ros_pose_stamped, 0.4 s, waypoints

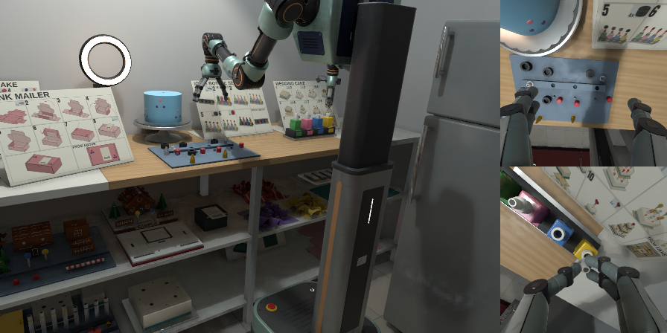R 546 -489 177, 6 -5 -100, 67 -74 8, 5, tips 0 -12 145, 12 10 146, -12 11 146. L 589 195 220, 0 0 -100, 0 -100 0, 126, tips 0 75 145, 12 -74 147, -12 -74 147. Base. Camera -855 971 466, 78 -54 -32, -55 -83 6
right_pose: {position: {x: 0.5459, y: -0.4885, z: 0.1768}, orientation: {x: 0.932, y: 0.360, z: 0.017, w: 0.036}}
right_gripper: {position: 0.0051}
right_thumb: {thumb_x: 0.0000, thumb_y: -0.0119, thumb_z: 0.1452}
right_index: {index_x: 0.0115, index_y: 0.0097, index_z: 0.1464}
right_middle: {middle_x: -0.0115, middle_y: 0.0108, middle_z: 0.1462}
left_pose: {position: {x: 0.5894, y: 0.1952, z: 0.2201}, orientation: {x: -1.000, y: 0.000, z: 0.001, w: 0.000}}
left_gripper: {position: 0.1261}
left_thumb: {thumb_x: 0.0000, thumb_y: 0.0751, thumb_z: 0.1455}
left_index: {index_x: 0.0115, index_y: -0.0741, index_z: 0.1465}
left_middle: {middle_x: -0.0115, middle_y: -0.0741, middle_z: 0.1465}
base: {forward: 0.0000, left: 0.0000, turn_left: 0.000}

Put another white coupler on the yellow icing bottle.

right_pose: {position: {x: 0.5445, y: -0.5017, z: 0.1646}, orientation: {x: 0.933, y: 0.355, z: 0.025, w: 0.051}}
right_gripper: {position: 0.0000}
right_thumb: {thumb_x: 0.0000, thumb_y: -0.0068, thumb_z: 0.1434}
right_index: {index_x: 0.0115, index_y: 0.0033, index_z: 0.1438}
right_middle: {middle_x: -0.0115, middle_y: 0.0086, middle_z: 0.1452}
left_pose: {position: {x: 0.5894, y: 0.1954, z: 0.2201}, orientation: {x: -1.000, y: 0.000, z: 0.001, w: 0.000}}
